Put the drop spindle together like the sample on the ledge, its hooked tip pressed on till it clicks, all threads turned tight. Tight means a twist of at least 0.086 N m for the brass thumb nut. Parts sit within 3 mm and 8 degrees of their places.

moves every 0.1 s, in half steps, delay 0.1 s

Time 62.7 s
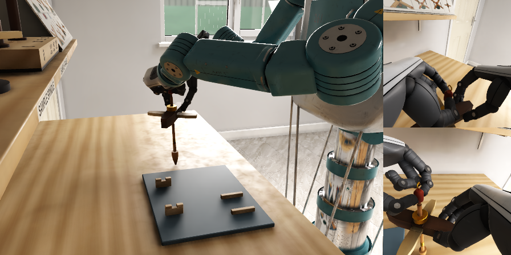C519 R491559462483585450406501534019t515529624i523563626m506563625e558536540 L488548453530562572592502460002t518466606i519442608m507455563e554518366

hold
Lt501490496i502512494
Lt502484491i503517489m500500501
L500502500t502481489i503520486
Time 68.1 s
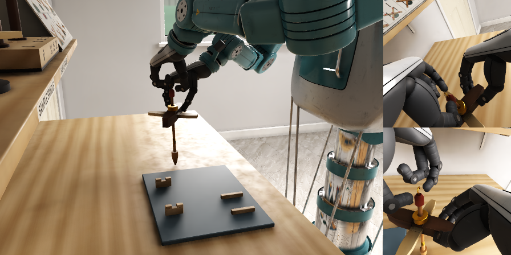C519 R492559463483583448405500532019t515529624i523563626m506563625e560536542 L488547452510598516586499449012t517472606i518434608m507456574e542499370

L500498500491500504500
R500500500
hold
hold
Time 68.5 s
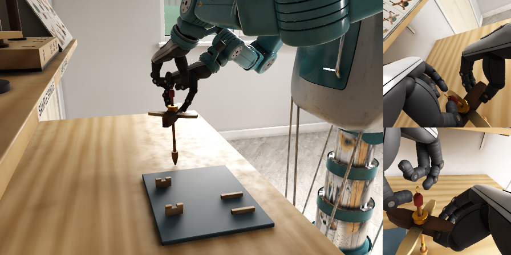C519 R491559463483583447405500531019t515529624i523563626m506563625e560536542 L488546452507599510586499449012t517472606i518434608m507456574e541498370

Rt503526491m500491497
hold
hold
L502502500
hold
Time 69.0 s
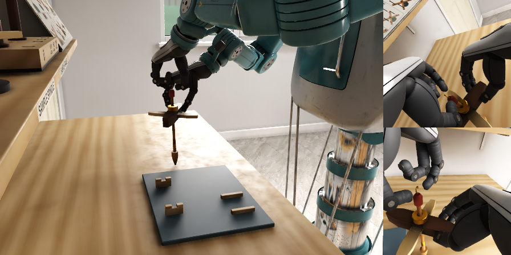C519 R491559463483583447405500531019t515529624i523563626m506563625e560536542 L488546452507599510586499449012t517472606i518434608m507456574e541498370

hold
hold
L498502500500502498500
L496504499t500497500i500503500
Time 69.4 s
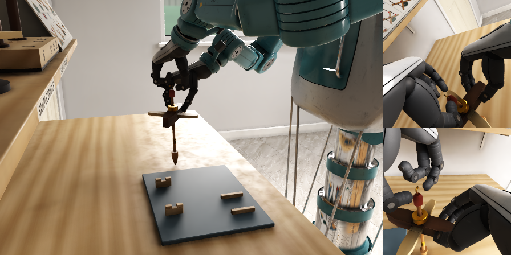C519 R492559463483583447405500531019t515529624i523563626m506563625e560536542 L488547452508599510586498448012t517472606i518434608m507456574e541498370

L498504500t500495500i500505500
Li500505500
Lt500497500i500505500
Lt500498500i501505500
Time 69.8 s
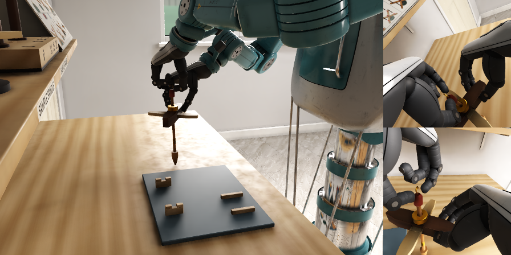C519 R492559463483583447405500531019t515529624i523563626m506563625e560536542 L488547452508599510585498448004t517468607i518440608m507456574e541498371

Lt500498500i501505500
Lt500498500i501505500
Lt500497500i500505500
Lt500498498i500503498
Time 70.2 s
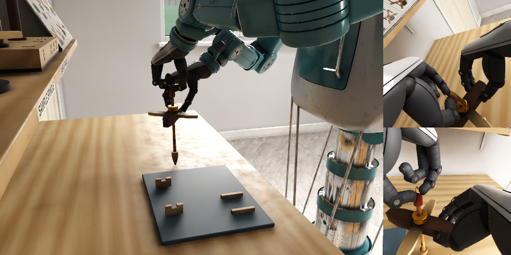C519 R492559463483583447405500531019t515529624i523563626m506563625e560536542 L488547452508599510585498448001t517466607i519444609m507456574e541498371

Lt501497497m500500499
Lt501495497i501505497m500500498
L500504500
L500508500m500500498
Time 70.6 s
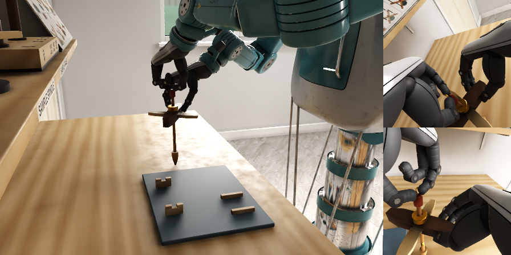C519 R492559463483583447405500531019t515529624i523563626m506563625e560536542 L488547452508599510585498448000t518466606i519445608m507456572e541498371

L502514500
L502518500
L502520498
L502524498
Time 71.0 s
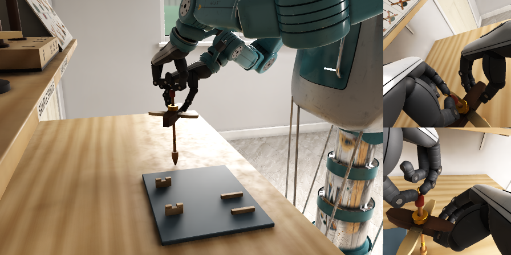C519 R492559463483583447405500531019t515529624i523563626m506563625e560536542 L488547452507599511585499448000t518465606i519444607m507456571e542499371

L502526498e502504502
L503528496
hold
L503526496
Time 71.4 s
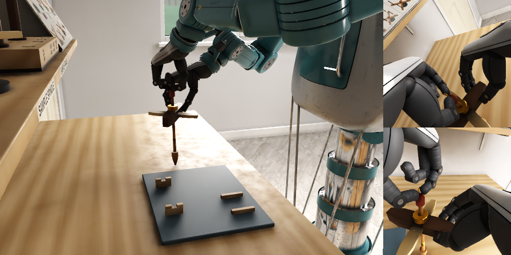C519 R492559463483583447405500532019t515529624i523563626m506563625e560536542 L488548452507599511585500448000t518465605i519444607m507456571e541498371

L503518496
L503510496
L501504496
L501500496
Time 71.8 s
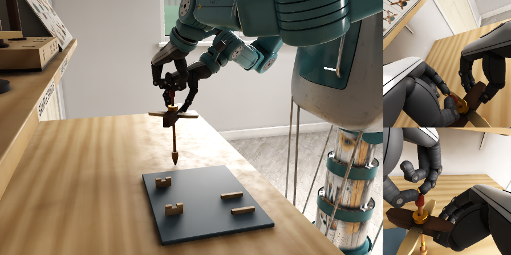C519 R492559463483583447405500531019t515529624i523563626m506563625e560536542 L488547452508599511585499448000t518465606i519445607m507456571e541498371

L500500498
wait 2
Lt500498499i500502499
Lt500501500i500501500
Li500499500
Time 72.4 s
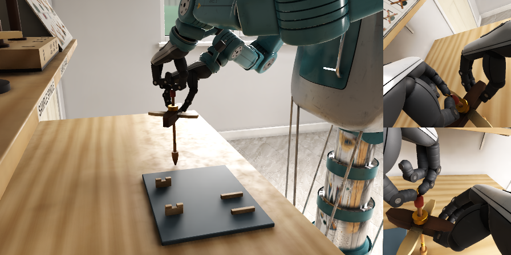C519 R492559463483583447405500531019t515529624i523563626m506563625e560536542 L488547452508599510585498448000t518466606i519446607m507456571e541498371

Lt500502500i500498500
Lt500502500i500497500
Lt500503500i499496500
Lt499507500i498490500m500500502
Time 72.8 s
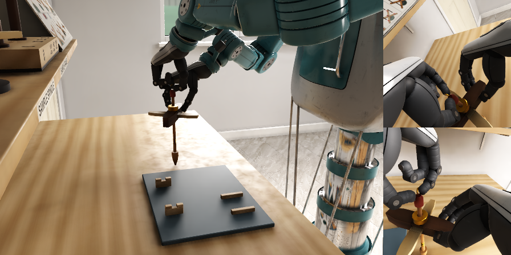C519 R491559463483583447405500531019t515529624i523563626m506563625e560536542 L488547452508599510585498448003t518468606i519443607m507456571e541498371

Lt500505500
hold
Lm500500502
R502504502498500502500 L499498496504498499500t500501500i500497500
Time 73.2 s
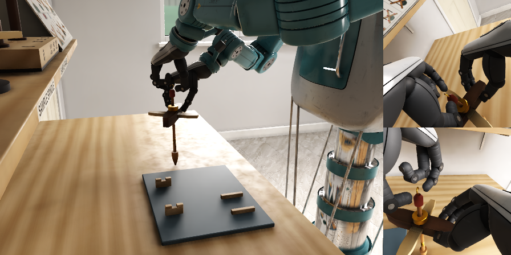C519 R491559463483583447405500531019t515529624i523563626m506563625e560536542 L488547452508599510585498448013t518473606i517434607m507456573e541498371

R504508503495502503500 L496496487511498494500
R505518507493504503500 L496494479516498491500
R504528511491502502500 L493494474518498489500
R504536513489500502500 L492494476520496490500
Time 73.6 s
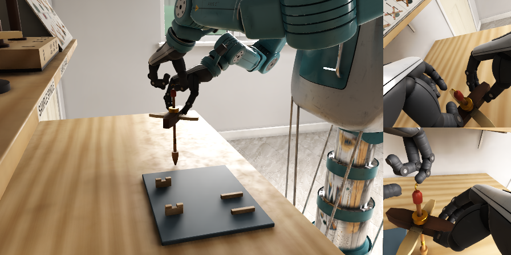C519 R492563464480581444406500533019t515529624i523563626m506563625e564536544 L487546448514597521586499449015t518474606i517432607m507456574e543499366

R504542513487500502500e525500519 L496496479525496488500
R502542511489502502500e522500512 L497498485527496487500
R503540507494502501500 L499500494530496483500
R502532502498500500500 L502500502534496482500
